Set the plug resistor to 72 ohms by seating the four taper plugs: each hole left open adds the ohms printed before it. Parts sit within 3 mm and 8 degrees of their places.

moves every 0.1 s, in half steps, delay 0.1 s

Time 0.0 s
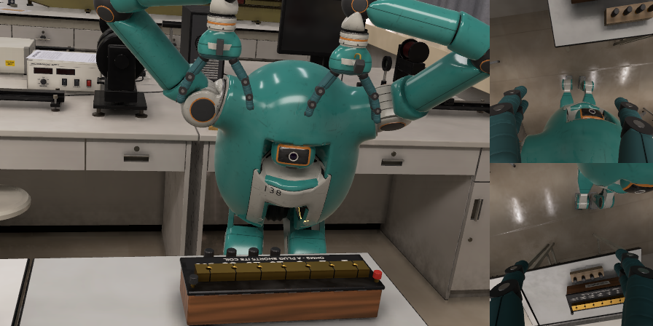C519 R494579577500600501600500504126t500425646i512574647m488574647e432536614 L563581583500600500400500497126t500575645i512426647m488426647e637540579

hold
B501498500
B503494500
B506489500
B509483500
B512477500
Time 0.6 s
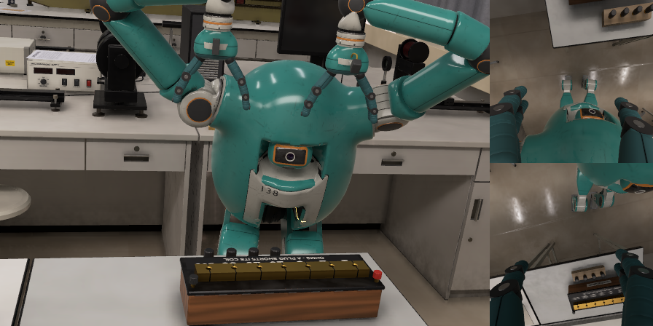C519 R490578574500600501600500504126t500425646i512574647m488574647e427536612 L559581580499600500400499497126t500575645i512426647m488426647e632540576

B514472500
B516469500
B517467500
B518465500
B518464500
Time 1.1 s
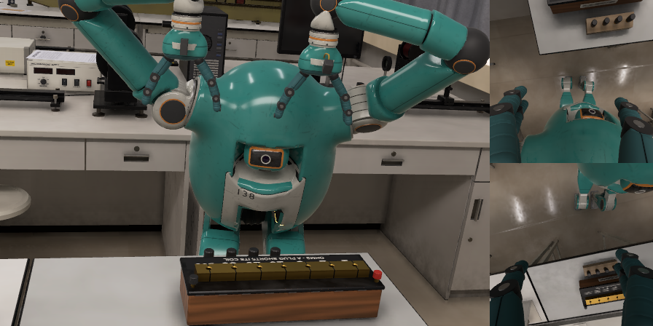C519 R473578565500600501600500504126t500425646i512574647m488574647e411536602 L543581571500600500400500497126t500575645i512426647m488426647e616540567

B518464500
B517466500
B516468500
B515472500
B513476500
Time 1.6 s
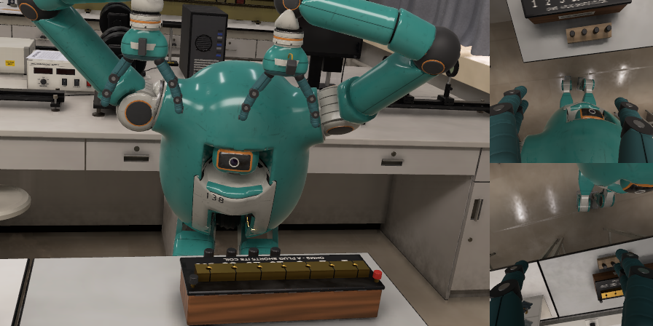C519 R455579555500600501600500504126t500425646i512574647m488574647e393536593 L525581561500600500400500497126t500575645i512426647m488426647e598540557

B510480500
B508485500
B505491500
hold
hold
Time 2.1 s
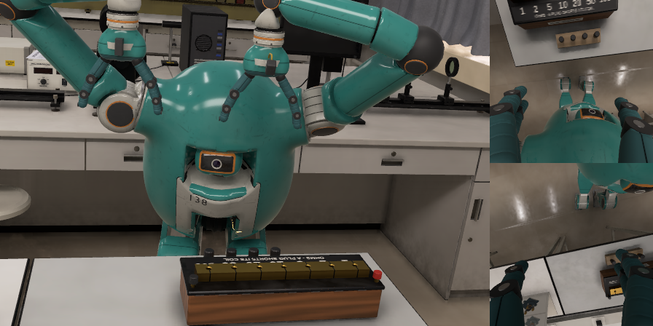C519 R448579551500600501600500504126t500425646i512574647m488574647e386536589 L518581557500600500400500497126t500575645i512426647m488426647e591540553

hold
hold
hold
L503506486500514500500t500495500i500505500m500505500
L510514471500528500500t500488500i500512500m500512500
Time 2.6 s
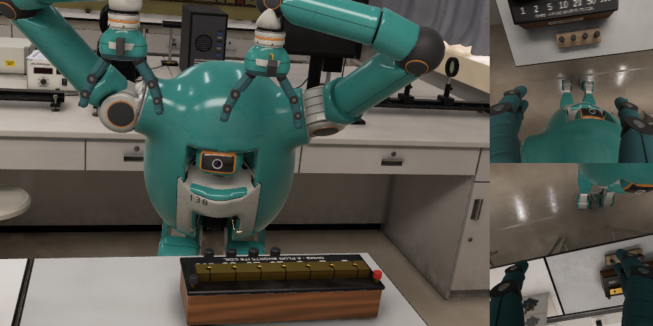C519 R449578551500600501600500504126t500425646i512574647m488574647e386536589 L518581556500600500400500501126t500574646i512427647m488427647e591541553

L515524455500540500500t500488500i500512500m500512500
L518532443500550500500t500490500i500511500m500511500
L520540436500556500500t500493500i500511500m500511500
L521548434500556500500t500495500i500511500m500511500e519550481
L521556434500556500500t500495500i500511500m500511500e517550483
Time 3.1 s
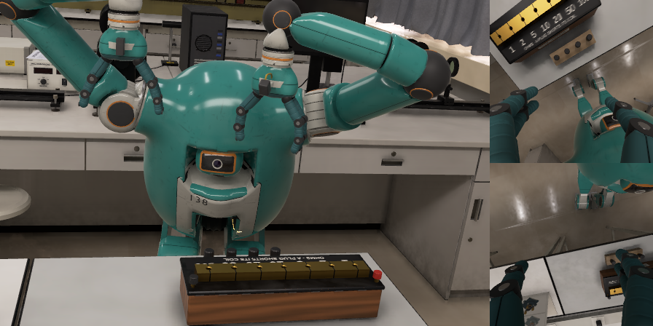C519 R449579551500600501600500504126t500425646i512574647m488574647e386536589 L523591541499600501411499545095t500558646i512446647m488446647e595553547

L520560436500556500500t500494500i500511500m500511500e515552483
L518564443498558500500t500492500i500511500m500511500e515552485
L516568449498558500500t500492500i500504500m500504500
L515574457500556498500t500491500i500504500m500504500
L512578465500554498500t500491500
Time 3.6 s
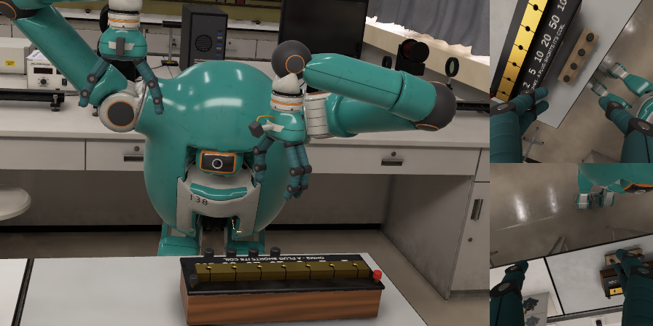C519 R449578551500600501600500504126t500425646i512574647m488574647e386536589 L528609526500600501446499584073t500548646i512458647m488458647e599568542

L508574473498552500500t500500499i500504500m500504500
L505564484498548502500t500491499i500512499m500512499
L501548492500530500500t500497500i500501500m500501500
L500534498500512500500t500489499i500505499m500505499
L500518500t500501500i500495500m500495500
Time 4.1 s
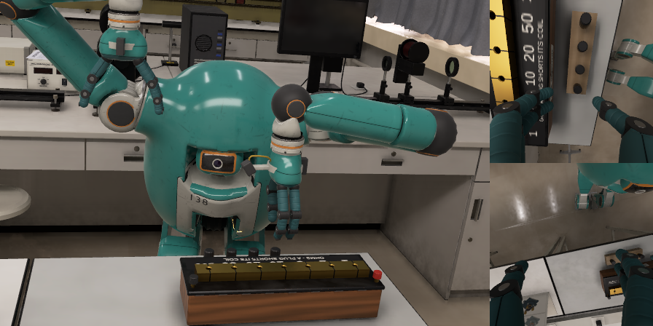C519 R449578551500600501600500504126t500425646i512574647m488574647e386536589 L529624522500600500477500597058t500539645i512464647m488464647e601577541

Li500496500m500496500e504496502
L500500500500500500500
L500498500
L500502502t500495500i500505500m500505500
L501516510t500488500i500512500m500512500
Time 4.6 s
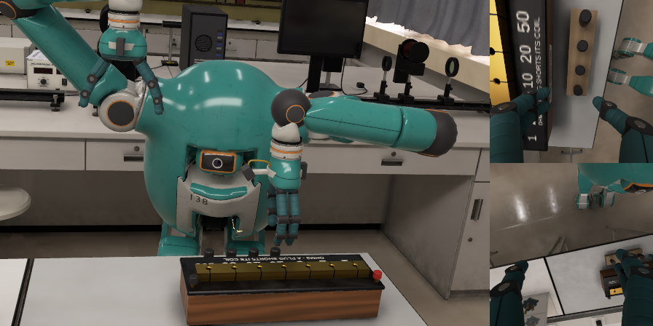C519 R449579551500600501600500504126t500425646i512574647m488574647e386536589 L529625522500600500477500597062t500540645i512461647m488461647e601577541

L501536520500502500500t500488500i500512500m500512500
L504550522t500488500i500512500m500512500
L501554516500502500500t500488500i500512500m500512500
L501546508500502500500t500488500i500512500m500512500
L500532504t500488500i500512500m500512500
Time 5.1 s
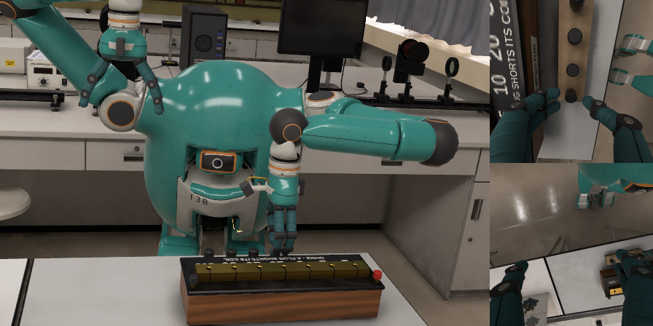C519 R449579551500600501600500504126t500425646i512574647m488574647e386536589 L529637526500600500479500598025t500521646i512479647m488479647e603583541

L500514500t500493497i500506498m500506498
L500504500t500497500i500503500m500503500
Lt500495498i500505498m500504498
Lt500486495i500511496m500510496
Lt500477488i500518492m500518492
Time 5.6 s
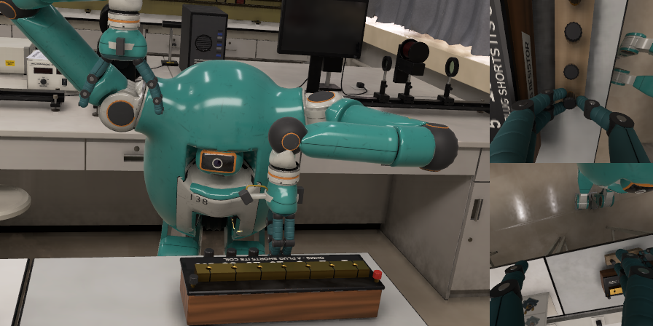C519 R449578551500600501600500504126t500425646i512574647m488574647e386536589 L530639526500600500479500598011t500514645i512486646m488487646e603584541

Lt500477488i500519492m500518493
L500498500t500480490m500516494
L500492500i500518492m500515494
L500484500t500482491i500517493m500514494
L500474500m500513494
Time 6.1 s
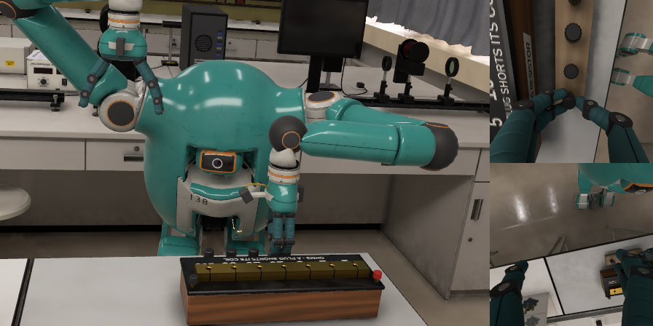C519 R449579551500600501600500504126t500425646i512574647m488574647e386536589 L530637526500600500479500598008t500513644i512486646m488488646e603583542

L502464498t500483492i500516494m500513495
L517452485
L538442469498500500500m500512495e521466521
L559444456t500484493
L572450445498500498500
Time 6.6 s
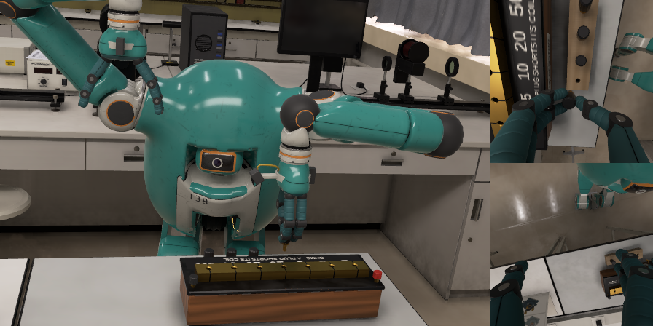C519 R449578551500600501600500504126t500425646i512574647m488574647e386535589 L537624520500600499479501598009t500513644i512486646m488488646e607577546

L578458438498502498500t500485493i500514494m500511495
L580464436m500511496
L580474438496500500500t500486493m500510496
L574484443i500513494
L553500456498500498500
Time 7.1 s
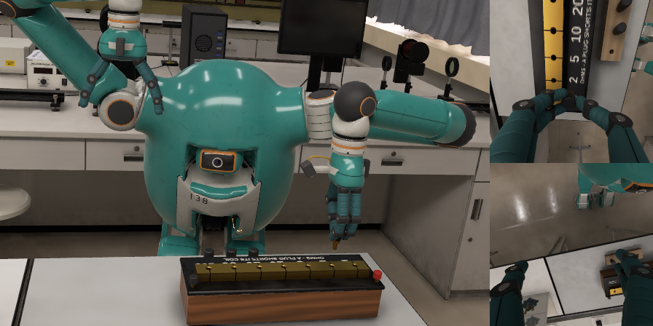C519 R449579551500600501600500504126t500425646i512574647m488574647e386535589 L558616504500600497480503598009t500513644i512486646m488488646e614575552

L534512472
L515512487
Lt500484493i500514494m500511495
hold
hold
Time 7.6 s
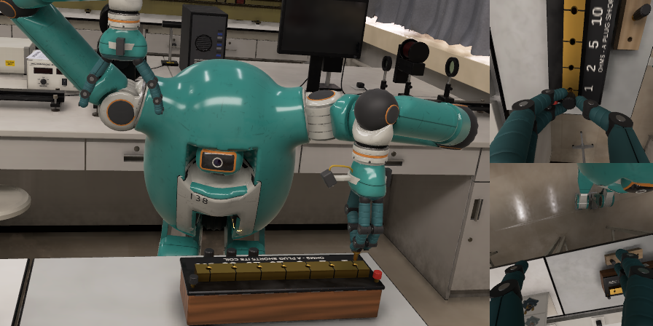C519 R449578551500600501600500504126t500425646i512574647m488574647e386535589 L563617500501600497480503598009t500513644i512486646m488488645e615576553

L500500500498500500500
L502504500
L502508500496500500500
L502510500
L502508500
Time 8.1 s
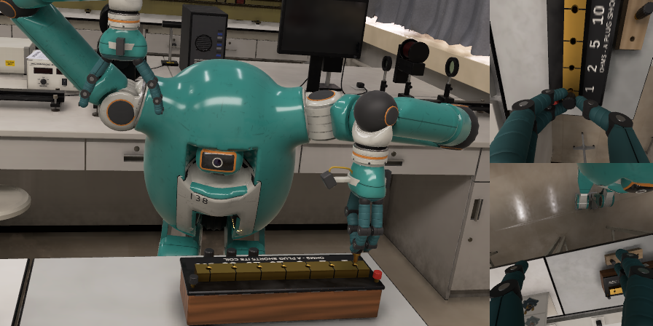C519 R449578551500600501600500504126t500425646i512574647m488574647e386535589 L563619500501600494480506598009t500513644i512486646m488488645e616576554

L500510500
L500510500
L500512500
L500512500
L500512500
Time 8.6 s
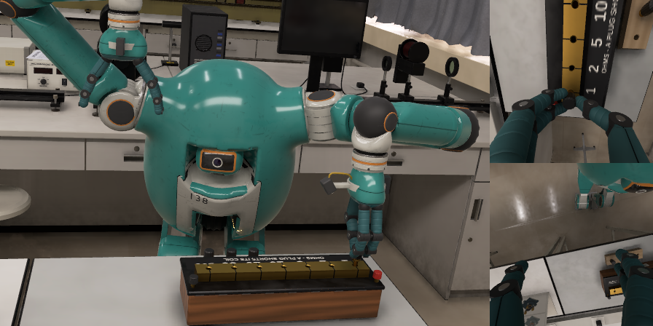C519 R449579551500600501600500504126t500425646i512574647m488574647e386535589 L563622500501600494480506598009t500513644i512486646m488488645e616578554

L500510500
L500510500
L500510500
L500508500
L500508500
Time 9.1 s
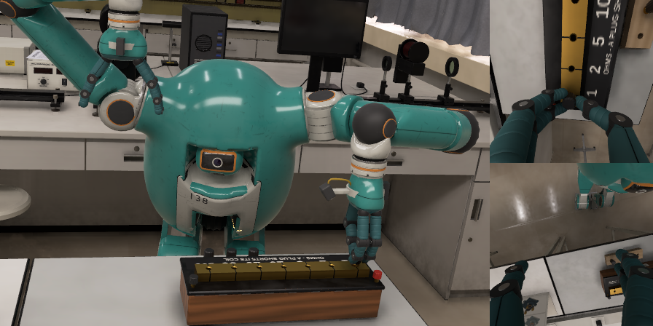C519 R449578551500600501600500504126t500425646i512574647m488574647e386535589 L563624500501600494480506598009t500513644i512486646m488488645e616578554

hold
L500500500
hold
hold
hold
hold
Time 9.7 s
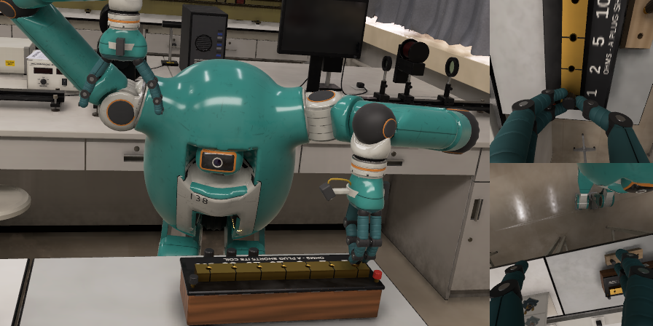C519 R449579551500600501600500504126t500425646i512574647m488574647e386535589 L563624500501600494480506598009t500513644i512486646m488488645e616578554

hold
L500500500t500490496i500509497m500507498
Lt500498500i500502500m500501500
L500498500t500501500i500499500m500499500
L500494500t500502500i500498500m500498500
L500482500t500503499i500497499m500497499
L496470502t500506500i500494500m500493500
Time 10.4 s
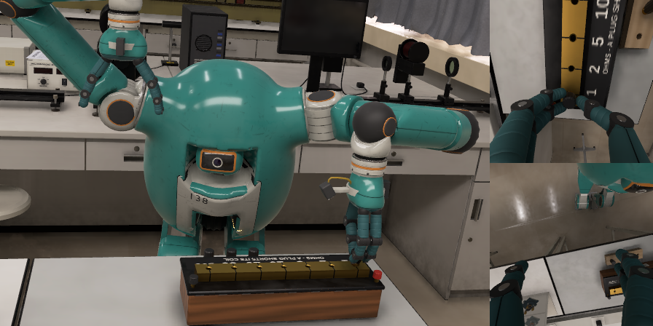C519 R449579551500600501600500504126t500425646i512574647m488574647e386535589 L563622500501600494480506598014t500516645i512484646m488485646e616578554

L475468514t500516500i500484500m500483500
L452474525t500516501i500485500m500483501
L430492537502500500500i500489500
L419512544504500500500
L413524546504500502500
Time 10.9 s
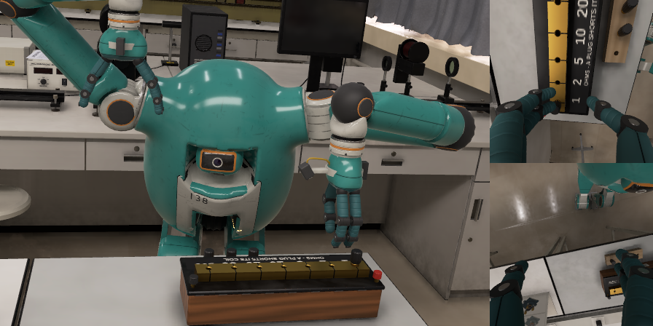C519 R449578551500600501600500504126t500425646i512574647m488574647e386535589 L549618507501600496480504598048t500533645i512468646m488468646e611577549

L413526546504498502500t500501500e459504465
L415530546t500501500
L415532546504500500500
L423534542504500502500
L432534537504500502500
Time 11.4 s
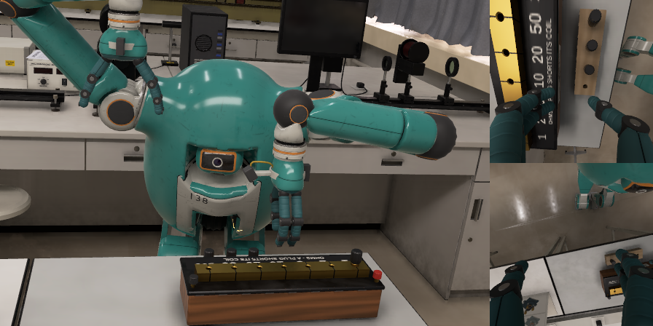C519 R449579551500600501600500504126t500425646i512574647m488574647e386535589 L526626520500600499479501598049t500534645i512468646m488467646e598579539

L452532527
L469526516
L486516507
hold
L500500500
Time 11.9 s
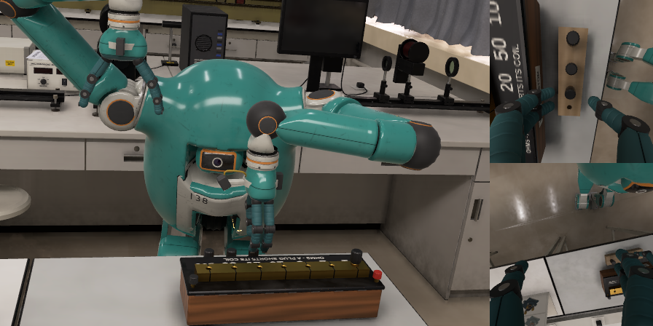C519 R449578551500600501600500504126t500425646i512574647m488574647e386535589 L519632524500600500479500598049t500534645i512468646m488467646e592583536

hold
L500500500t500496500i500504500m500504500
L500510500t500488500i500512500m500512500
L500522500t500488500
L498528500t500488500i500512500m500512500
L498526500t500489500i500511500m500512500
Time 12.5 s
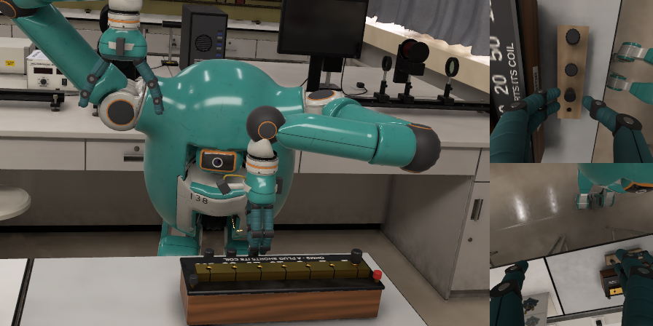C519 R449578551500600501600500504126t500425646i512574647m488574647e386535589 L519636524500600500479500598026t500522645i512479646m488478646e592585535

L500520500t500493498i500505499m500505499
L500514500t500498500i500502500m500502500
Lt500496499i500503499m500503499
Lt500487495i500511497m500511497
Lt500480491i500516494m500516494
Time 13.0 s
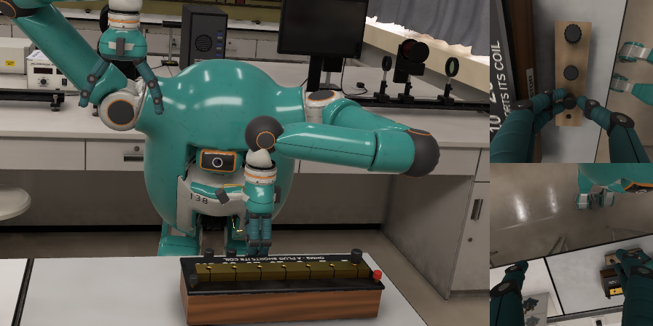C519 R449578551500600501600500504126t500425646i512574647m488574647e386535589 L518639524500600500479500598011t500514645i512486646m488485646e592587535

Li500514494
Lt500484492i500512495
L500494500t500485493i500511496
L500484500m500513495
L500472500
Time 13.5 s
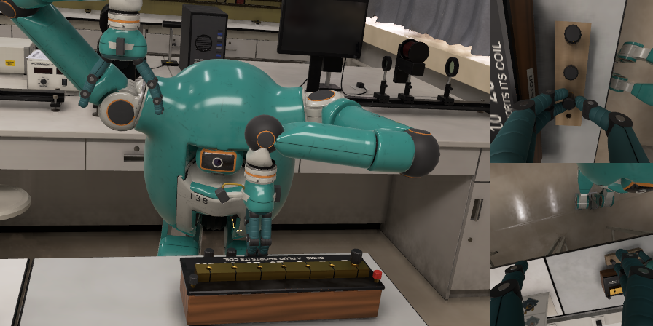C519 R449579551500600501600500504126t500425646i512574647m488574647e386535589 L518637524500600500479500598009t500513644i512487646m488486646e592586535

L502464498
L513452485e504466506
L526444470498500500500
L539444451
L550450438498500498500
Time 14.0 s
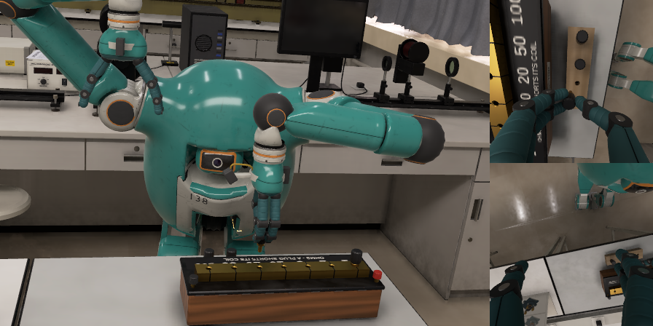C519 R449578551500600501600500504126t500425646i512574647m488574647e386536589 L523624518500600499479501598009t500513644i512487646m488486646e595578538

L557458430
L559464428496500500500
L557476432m500514494
L552486438496500498500
L537502453
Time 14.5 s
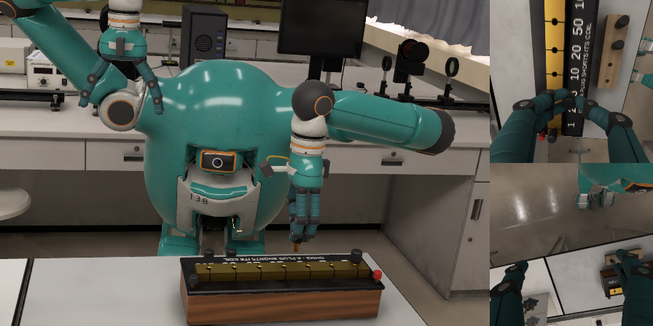C519 R449578551500600501600500504126t500425646i512574647m488574647e386536589 L539616499500600497479503598009t500513644i512487646m488486646e600576541

L522512472
L509512487
hold
hold
hold
L498502500498500500500
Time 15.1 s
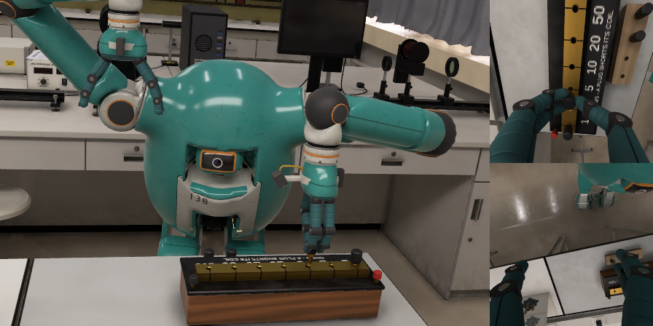C519 R449578551500600501600500504126t500425646i512574647m488574647e386536589 L542618495501600496479504598009t500513644i512487646m488486646e600577541

L496504500
L498506500
L498508500500500498500
L500510500
L500514500t500484493i500512495m500515494
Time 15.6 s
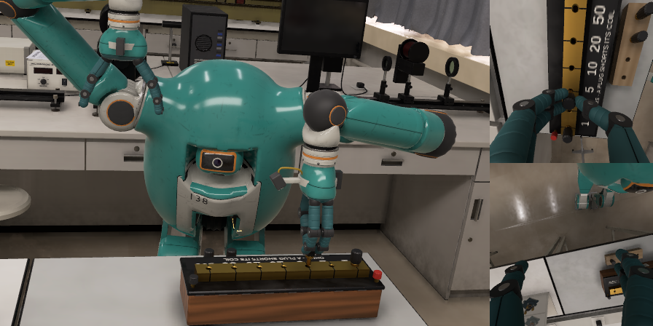C519 R449578551500600501600500504126t500425646i512574647m488574647e386536589 L541619495501600495479505598009t500513644i512487646m488486646e600578540

L500516500
L500518500
L500516500
L500512500
L500506500
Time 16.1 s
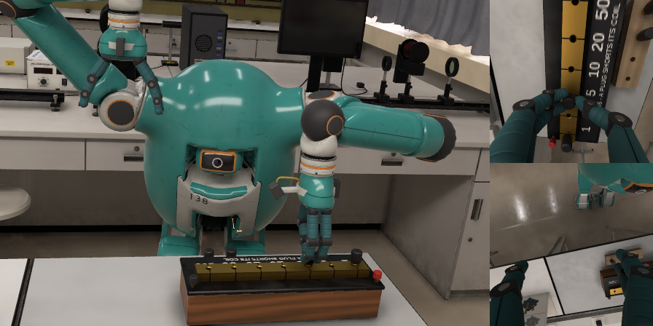C519 R449578551500600501600500504126t500425646i512574647m488574647e386536589 L541623495501600495479505598009t500513644i512487646m488486646e600580540

L500506500t500486493i500511495m500514494
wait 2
Lt500493497i500506498m500507497
L500504500t500500501i500500501m500500501
L500502500t500501500i500498500m500499500
L500498500t500503500i500497500m500497500
L500484500t500503500i500496500m500497500
L496468502t500509500i500491500m500492500
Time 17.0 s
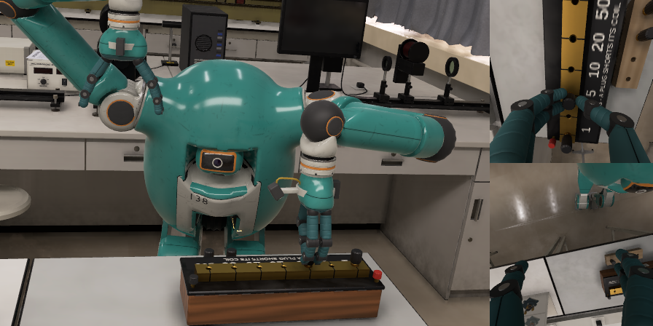C519 R449579551500600501600500504126t500425646i512574647m488574647e386536589 L541622495501600495479505598015t500516645i512484646m488483646e600579540

L475468520t500517500i500483500m500484500
L451480540t500516500m500486500e481482491
L432502553502500502500
L422520560504500502500i500496500
L420532564504500502500
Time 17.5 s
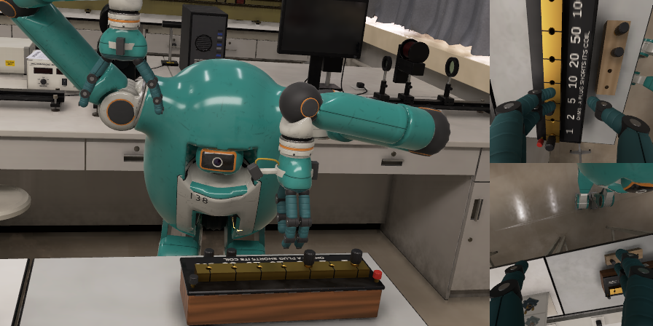C519 R449579551500600501600500504126t500425646i512574647m488574647e386535589 L527620506501600497479504598048t500533645i512468646m488468646e594577537

L422536562504500502500t500501501i500499501
L428542557504500502500
L435542551504500502500
L454536535
L471530522
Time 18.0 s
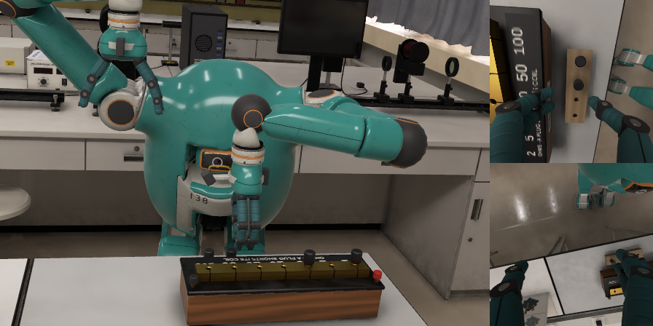C519 R449579551500600501600500504126t500425646i512574647m488574647e386535589 L509630520500600500479500598050t500535646i512467647m488467646e583582532

L487516511
hold
hold
hold
L502512500t500491500i500509500m500508500
L502522498t500488500i500512500m500512500
